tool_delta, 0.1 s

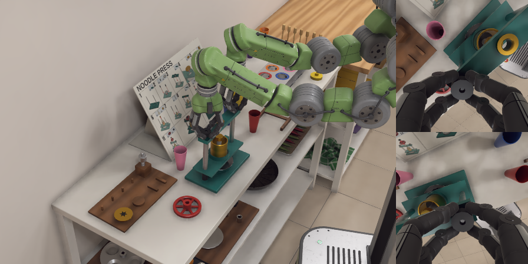R 129 997 1414, 0 100 0, 78 0 62, 8, tips 19 -12 147, 18 13 147, -18 14 147, -18 -12 147. L 36 997 1273, 0 100 0, 98 0 19, 8, tips 19 12 146, 18 -13 147, -18 -11 147, -18 12 147. Base. Camera 1216, 1 62 79, 100 -1 0

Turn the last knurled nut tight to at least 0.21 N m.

R500500500500500558492t500508496i500488495m500484494r500512495 L500500500500500558492t500490496i500517492m500514494r500485493 B500500500
